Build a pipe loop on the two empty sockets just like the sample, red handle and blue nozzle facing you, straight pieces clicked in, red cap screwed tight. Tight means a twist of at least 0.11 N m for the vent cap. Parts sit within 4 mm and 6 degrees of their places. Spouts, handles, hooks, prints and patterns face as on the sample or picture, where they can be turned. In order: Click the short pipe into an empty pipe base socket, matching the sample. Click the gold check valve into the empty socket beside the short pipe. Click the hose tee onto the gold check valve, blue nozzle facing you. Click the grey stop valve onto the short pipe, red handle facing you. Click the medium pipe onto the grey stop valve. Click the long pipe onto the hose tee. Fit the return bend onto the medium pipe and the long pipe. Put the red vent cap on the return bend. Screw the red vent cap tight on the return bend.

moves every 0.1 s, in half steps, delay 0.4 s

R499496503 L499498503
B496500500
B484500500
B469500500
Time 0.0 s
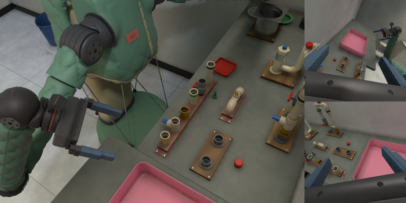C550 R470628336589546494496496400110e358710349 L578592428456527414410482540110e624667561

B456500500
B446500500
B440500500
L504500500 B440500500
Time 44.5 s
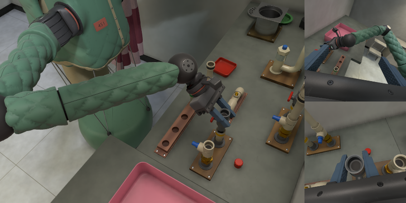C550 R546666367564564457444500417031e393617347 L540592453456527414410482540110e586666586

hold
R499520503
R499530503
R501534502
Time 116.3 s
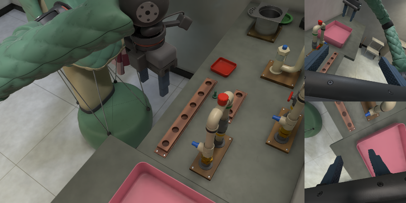C550 R492614359501600499568499427056e373603351 L523592464456527414410482540110e586663593

hold
hold
hold
hold
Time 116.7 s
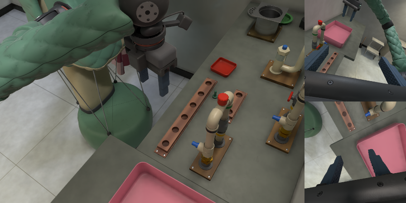C550 R492614359501600499568499427056e373603351 L523592464456527414410482540110e586663593

hold
hold
hold
hold
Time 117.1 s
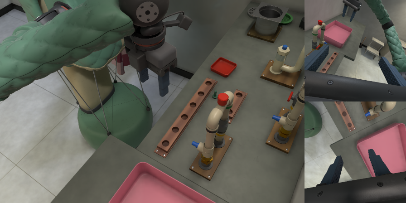C550 R492614359501600499568499427056e374603351 L523592464456527414410482540110e586663593

done
